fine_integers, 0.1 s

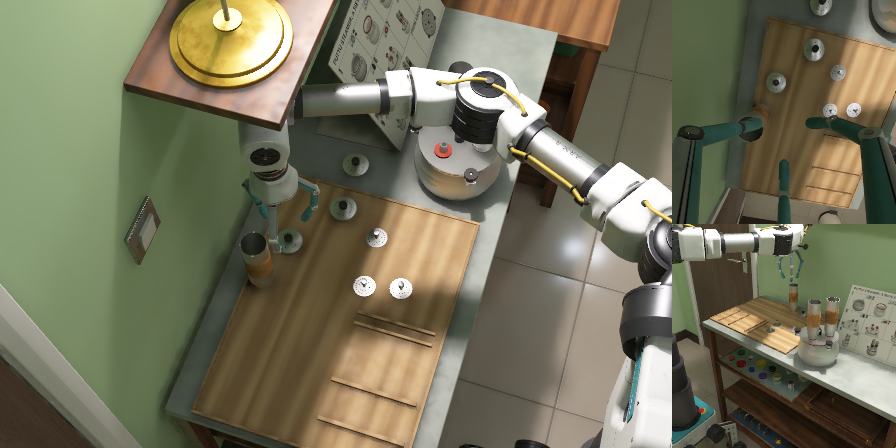R 667 -236 233, -1 0 -100, -94 33 1, 68, tips 0 -40 199, 35 20 200, -35 21 199. Base. Camera 277 490 1747, 17 -44 -88, -96 -29 -4
66652,-23596,23323,18069,-25538,-86,6773,0,-4017,19920,3478,1998,19951,-3492,2053,19928,0,0,0

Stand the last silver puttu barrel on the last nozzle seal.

71513,-21783,20461,11008,-29396,69,6792,0,-3994,19922,3512,2007,19955,-3521,2066,19932,6,12,2
